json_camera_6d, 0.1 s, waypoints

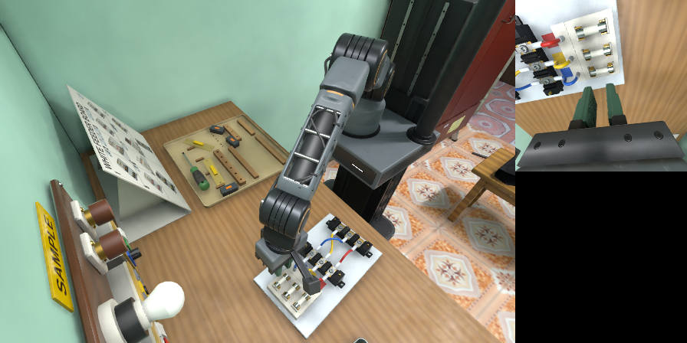R 48 202 629, 0 70 72, -78 45 -44, 18. Base. Camera 1484, 0 -70 -72
{"arm": {"position": [0.048, 0.202, 0.629], "rotation": [0.630, 0.558, -0.540, -0.777, 0.452, -0.439], "gripper": 0.018}, "base": [0.000, 0.000, 0.000]}

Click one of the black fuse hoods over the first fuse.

{"arm": {"position": [0.030, 0.170, 0.647], "rotation": [0.470, 0.634, -0.614, -0.883, 0.337, -0.328], "gripper": 0.036}, "base": [0.000, 0.000, 0.000]}
